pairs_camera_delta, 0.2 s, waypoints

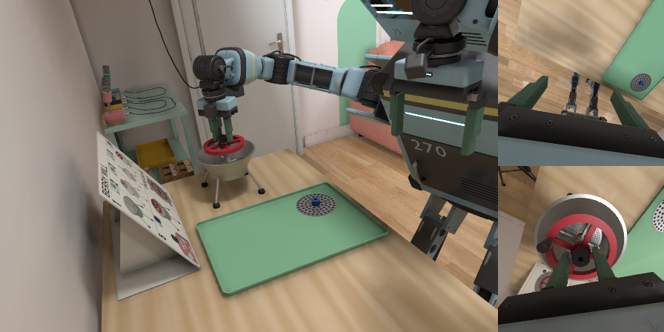R -79 -88 1092, 14 88 45, 87 11 -49, 39. L 292 -48 582, 14 88 45, -56 -30 77, 110. Base. Camera 1442, -14 -89 -45

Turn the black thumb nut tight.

R: position x=-1 y=+0 z=+0 rotation rx=-3.9 ry=-25.2 rz=-12.7 | base forward=+0 left=+0 turn_left=+0.0
